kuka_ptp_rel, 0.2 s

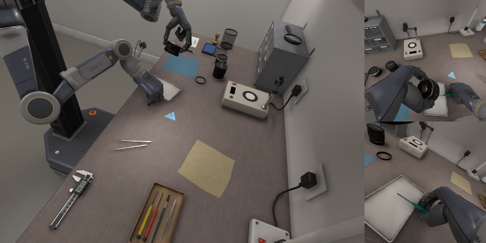R joints 31 43 -87 105 12 -82 74, 466 -20 16, 2 18 -98, 100 -9 0, 10, tips 15 35 124, 24 60 125, 6 59 125, -10 40 66, -22 39 59. L joints 39 59 -52 107 57 -97 65, 487 104 198, -15 -50 -85, -96 -12 25, 55, tips 15 -14 124, 24 -83 125, 6 -84 125, -10 -43 55, -22 -42 51. Torso joints 535. Camera 685 -605 596, -8 65 -75, 94 30 16

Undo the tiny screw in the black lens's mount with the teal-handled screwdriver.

R: GRIP(0.0)
R: SET_thumb({thumb_x 0.0, thumb_y 1.1, thumb_z 0.1})
R: SET_index({index_x 0.1, index_y -3.2, index_z -0.2})
R: SET_middle({middle_x 0.0, middle_y -2.1, middle_z -0.4})
L: GRIP(39.7)
